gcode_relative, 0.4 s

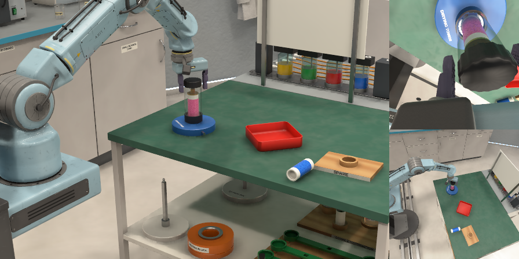R 697 46 141, 0 0 -100, 86 -51 0, 68. Base. Camera -799 -1170 762, 73 57 -37, 61 -79 -2

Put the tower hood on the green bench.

G91 G1 X23.9 Y14.3 Z-0.3 A0.1 B-0.1 C-50.2 S67.6
